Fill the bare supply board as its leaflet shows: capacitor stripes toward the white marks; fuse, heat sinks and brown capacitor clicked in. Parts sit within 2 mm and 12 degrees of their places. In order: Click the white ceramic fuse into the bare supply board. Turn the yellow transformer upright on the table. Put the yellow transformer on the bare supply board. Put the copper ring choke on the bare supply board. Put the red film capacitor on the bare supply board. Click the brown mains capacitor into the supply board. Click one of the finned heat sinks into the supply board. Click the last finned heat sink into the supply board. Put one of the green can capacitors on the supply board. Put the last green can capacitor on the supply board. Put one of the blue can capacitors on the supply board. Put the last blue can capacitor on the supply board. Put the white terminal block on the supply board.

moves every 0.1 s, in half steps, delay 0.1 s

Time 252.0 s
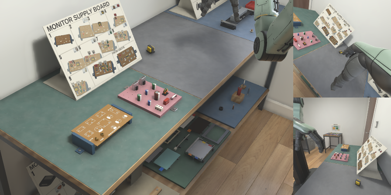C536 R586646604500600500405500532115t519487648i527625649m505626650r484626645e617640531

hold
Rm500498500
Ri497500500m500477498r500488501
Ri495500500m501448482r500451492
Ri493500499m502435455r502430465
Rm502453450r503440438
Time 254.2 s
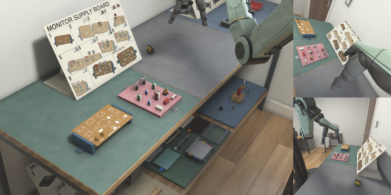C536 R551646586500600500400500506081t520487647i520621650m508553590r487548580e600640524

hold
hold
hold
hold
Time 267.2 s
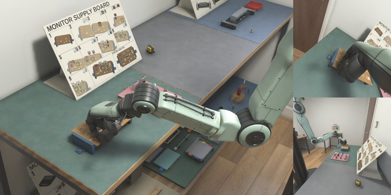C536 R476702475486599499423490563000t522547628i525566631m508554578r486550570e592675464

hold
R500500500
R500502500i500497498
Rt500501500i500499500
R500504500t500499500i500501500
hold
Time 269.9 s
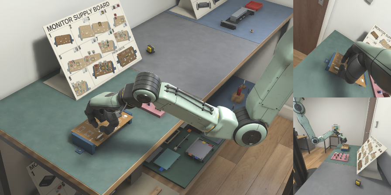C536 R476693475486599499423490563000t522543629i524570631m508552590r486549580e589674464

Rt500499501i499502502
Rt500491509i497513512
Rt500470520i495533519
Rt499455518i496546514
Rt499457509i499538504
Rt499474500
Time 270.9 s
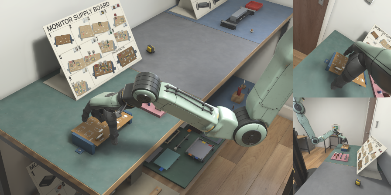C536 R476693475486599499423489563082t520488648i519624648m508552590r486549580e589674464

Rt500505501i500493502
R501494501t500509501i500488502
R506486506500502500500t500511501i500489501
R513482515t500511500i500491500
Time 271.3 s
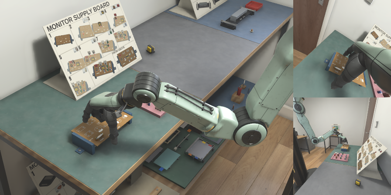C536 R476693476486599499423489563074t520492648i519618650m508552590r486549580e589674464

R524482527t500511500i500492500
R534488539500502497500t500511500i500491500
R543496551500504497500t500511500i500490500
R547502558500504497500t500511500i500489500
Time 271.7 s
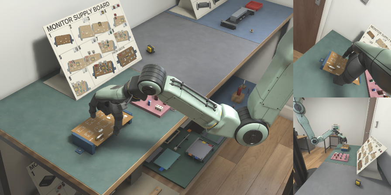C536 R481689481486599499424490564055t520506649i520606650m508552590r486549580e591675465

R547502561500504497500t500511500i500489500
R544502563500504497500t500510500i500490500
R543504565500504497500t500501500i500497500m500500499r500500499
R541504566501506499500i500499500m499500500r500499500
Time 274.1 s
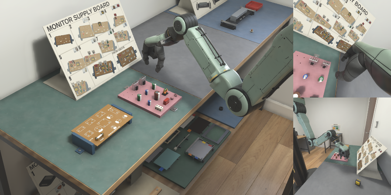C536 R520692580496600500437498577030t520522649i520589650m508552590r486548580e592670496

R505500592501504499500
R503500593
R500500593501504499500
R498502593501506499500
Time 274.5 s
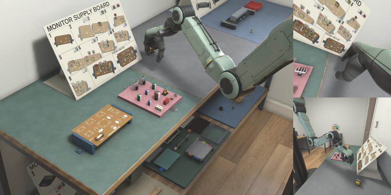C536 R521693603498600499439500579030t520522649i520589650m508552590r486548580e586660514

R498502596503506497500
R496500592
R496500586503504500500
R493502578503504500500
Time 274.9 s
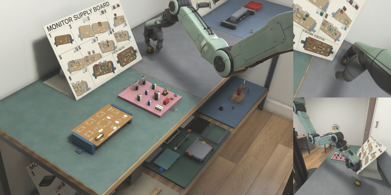C536 R520693623500600499441501581030t520522649i520589650m508552590r486548580e582647529

R493500569501504499500
R493500552
R495500531
R497500514
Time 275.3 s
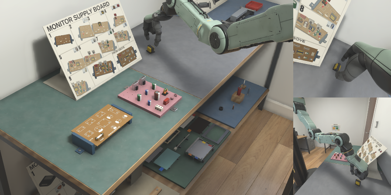C536 R520694636501600498443502582030t520522649i520589650m508552590r486548580e579637538

R499500504
R497500500
hold
hold
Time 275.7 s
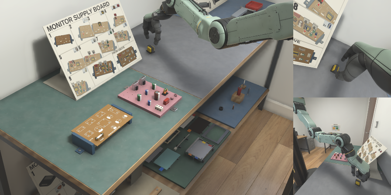C536 R519694638501600499443501582030t520522649i520589650m508552590r486548580e578634540

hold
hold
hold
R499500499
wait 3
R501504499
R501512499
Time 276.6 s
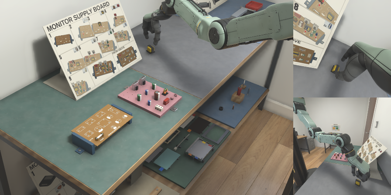C536 R519694638500600499443501582030t520522649i520589650m508552590r486548580e578635540

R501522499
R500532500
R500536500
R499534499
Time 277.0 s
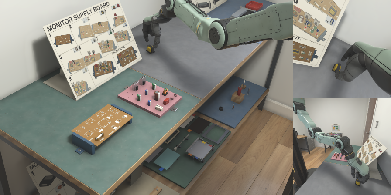C536 R519698638500600499443501582030t520522649i520589650m508552590r486548580e578634540

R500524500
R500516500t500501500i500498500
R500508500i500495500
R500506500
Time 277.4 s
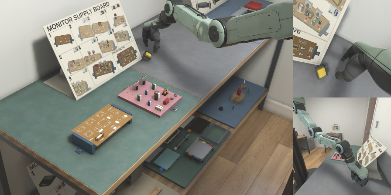C536 R519704638500600499443501582030t520522649i520589650m508552590r486548580e578633540

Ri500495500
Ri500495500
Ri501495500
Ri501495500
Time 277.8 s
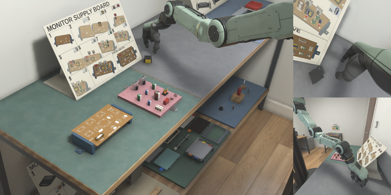C536 R519705638500600499443501582027t519522649i520582650m508552590r486548580e578633541

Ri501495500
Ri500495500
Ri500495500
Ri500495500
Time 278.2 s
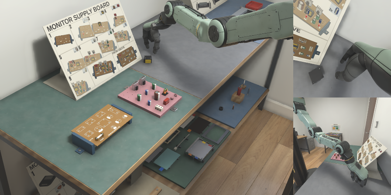C536 R519705638500600499443501582024t520522649i521577650m508552590r486548580e578633541

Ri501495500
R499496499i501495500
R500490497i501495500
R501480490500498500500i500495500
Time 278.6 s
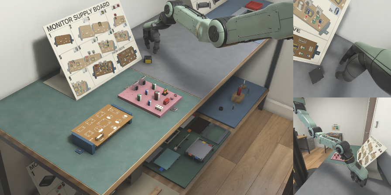C536 R519704638500600499443501582020t520522649i522570650m508552590r486548580e578634540

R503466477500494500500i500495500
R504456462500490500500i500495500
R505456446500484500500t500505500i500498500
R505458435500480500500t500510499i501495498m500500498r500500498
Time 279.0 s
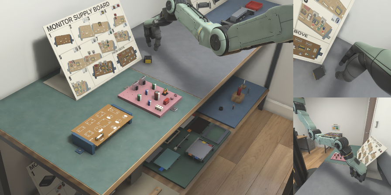C536 R520697632500600500439500579018t519522649i522565651m508552590r486548580e581644533

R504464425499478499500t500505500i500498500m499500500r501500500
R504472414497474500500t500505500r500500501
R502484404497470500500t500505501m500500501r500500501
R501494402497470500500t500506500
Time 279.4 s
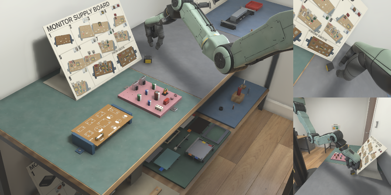C536 R521689614500600501425499567009t520530648i522563651m507552590r487548580e586655522

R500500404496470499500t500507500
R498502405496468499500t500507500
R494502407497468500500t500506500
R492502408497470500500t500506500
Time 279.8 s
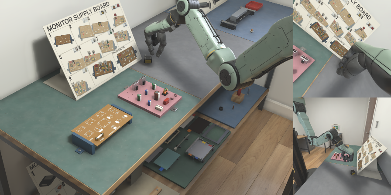C536 R521689593500600501412500548000t520538649i522562650m508552590r487548580e589663511

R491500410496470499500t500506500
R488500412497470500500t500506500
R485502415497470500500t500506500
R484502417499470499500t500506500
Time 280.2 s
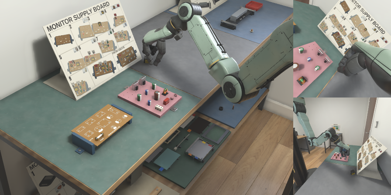C536 R519689574500600501404500527000t520545649i522562650m508552590r487548580e591667503

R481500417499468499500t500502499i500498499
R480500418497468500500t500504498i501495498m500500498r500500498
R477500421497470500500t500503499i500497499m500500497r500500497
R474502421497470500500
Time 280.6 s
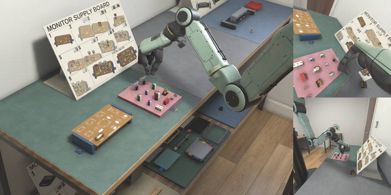C536 R515689556501600501400501504000t519545649i523559649m508552589r487548579e591669497

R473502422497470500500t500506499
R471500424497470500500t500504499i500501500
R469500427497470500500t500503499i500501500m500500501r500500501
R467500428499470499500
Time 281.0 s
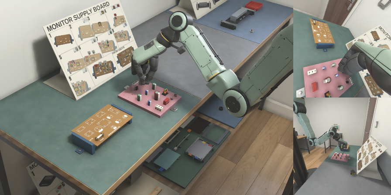C536 R509689539501600501402501482000t519545649i523560650m508552587r487548577e589670493

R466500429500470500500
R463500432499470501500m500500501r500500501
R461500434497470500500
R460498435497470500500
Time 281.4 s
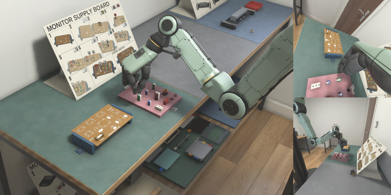C536 R502689523501600501409501460000t519545649i523560650m508552588r487548578e585669490

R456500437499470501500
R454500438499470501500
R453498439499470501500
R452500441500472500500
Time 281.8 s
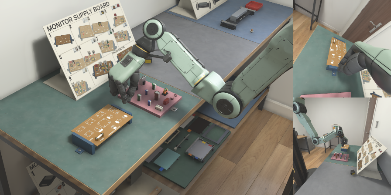C536 R493689511501600501419501442000t519545649i523560650m508552588r487548579e579668489

R452500444500472500500t500503499i500502501
R452500449499474501500
R457504458499478501500
R469512469499484501500t500505498i500498499m500500498r500500498
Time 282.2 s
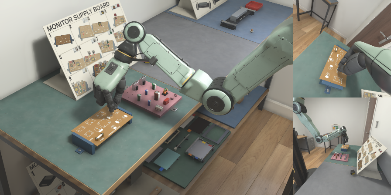C536 R481689498501600501434501424000t519546649i523562650m508552588r487548579e568663488

R482518482499490501500m500500497r500501497
R491518492m500500496r500500497
R499514499t500504499i500501500r500501498
Rr500500499
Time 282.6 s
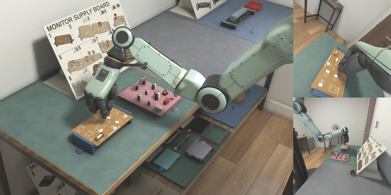C536 R478693494501600501440501420000t519545649i523559649m508552585r487549576e566662488

R501500501500500500500
R500500500
Rt500504498i500502500m500500501
Rr500500501
hold
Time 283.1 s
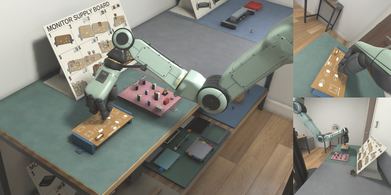C536 R478694494501600501440501420000t519545648i523560650m508552585r487549575e566662488

Ri500501500m500500499r500500499
R499498499503500500500m500500498
R494498494510502501500
R491498489514504503500i500502500r500501499
R494500492510504501500m500500499
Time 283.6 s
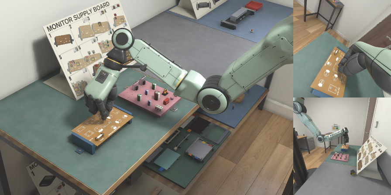C536 R477693494500600504439503421000t519544648i523559649m508552583r487549574e566662487

R499500499504502501500
hold
Rt500504499
Ri500503500
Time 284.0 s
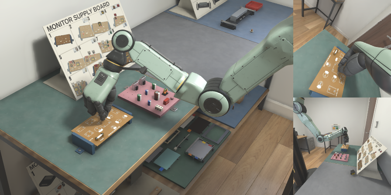C536 R477693493499600508438506422000t519544648i524559649m508552583r487550574e567663485

hold
hold
R501502499
Rr500500499
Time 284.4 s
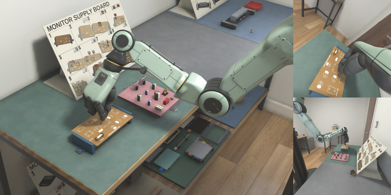C536 R477694493499600508438506422000t519544648i524559649m508552583r487550574e567663485

Ri500503500
Ri500503500
hold
R501494504499502499500t500499499i500507501m500500501r500499501
R503486511499506499500t499488500i498519503m500500504r500499504
R506484523497512497500t500479500i498528502m500500506r500499506
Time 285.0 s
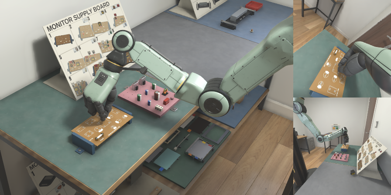C536 R477693493500600508437506423000t519544648i524561650m508552583r487549573e567663485

R510488535496520496500t500479500i496528500m500500506r500499506
R513492547494526494500t500488500
R516498555493532493500t500496500i498507498
R519500561490534493500i499501499
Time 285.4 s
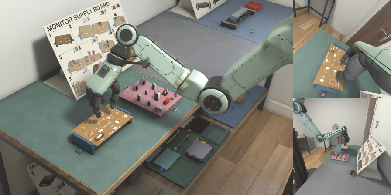C536 R479691500504600505427506432028t519523648i520588651m508552589r487548580e568663488

R520500562490536493500t501501500i500499499
R519500561490536493500i500499500
R519500561490534496500i500499500
R519500561490534496500t500501500
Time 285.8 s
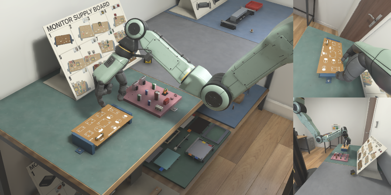C536 R484691515509599493410505456029t519523648i520589650m508552590r487548580e572663494

R522500561490534496500
R522500561492534497500
R522500561490536499500
R520500559490536499500
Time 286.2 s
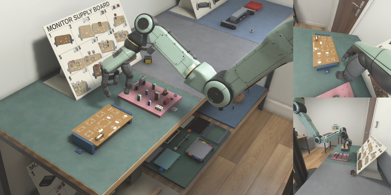C536 R488690528508598483402505481028t519524648i520589650m508552590r487548580e575663499

R522502561490534499500
R522502561489534500500
R522500561490536501500t500501501
R522500561490536501500
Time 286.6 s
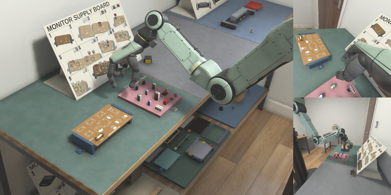C536 R492691541503596472400505508028t519524648i520589650m508552590r487548580e579663502

R523500559489534503500
R523500559490534504500
R523502559490534504500
R523502559490536504500
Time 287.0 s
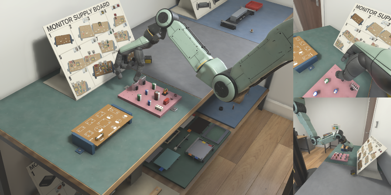C536 R497690554492593465406505533027t519525649i520589650m508552590r487548580e584664506

R523500559492536506500
R523500556492534506500
R524502558492534506500
R524502558493536507500
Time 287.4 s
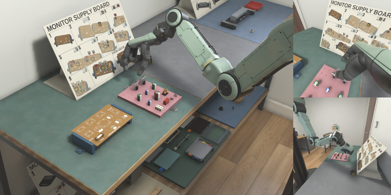C536 R501691567478590461418505557027t519525649i520589650m508552590r487548580e588664508

R523500556494536509500
R523500556494536509500
R524502558494536509500
R523502556494534509500
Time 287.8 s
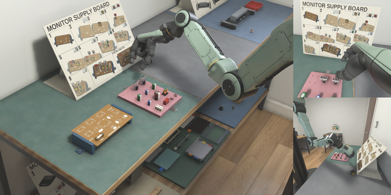C536 R505690579464586464433504575027t519525649i520589650m508552590r487548580e591665508

R523502556494536509500
R523502556496536510500
R524502555497536511500
R523500554497536511500
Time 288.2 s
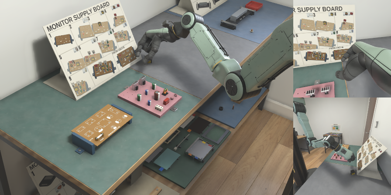C536 R510691593448581472458504591027t519525649i520589650m508552590r487548580e594666508

R523500554499536510500
R523502554499536510500
R521502552500534511500
R519508549500532511500
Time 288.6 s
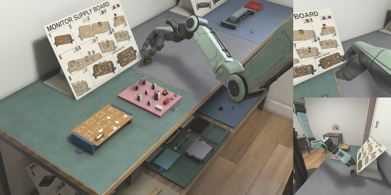C536 R515691606436575486484504599027t519525649i520589650m508552590r487548580e596666508

R516518541500528508500
R511520528500520506500
R507518518503514503500
R503512508
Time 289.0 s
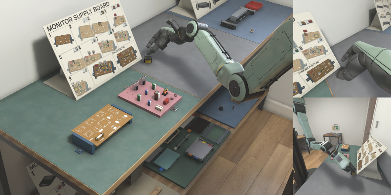C536 R518694615430571498501504600027t519525649i520589650m508552590r487548580e596666508

R500506500500502500500
hold
hold
R500500500
hold
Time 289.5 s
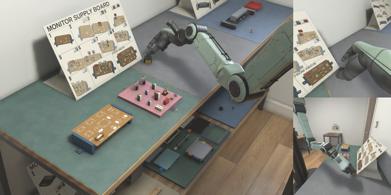C536 R518695615430571500503503600027t519525649i520589650m508552590r487548580e596666507

hold
R499498501
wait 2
R497504500
R496508501
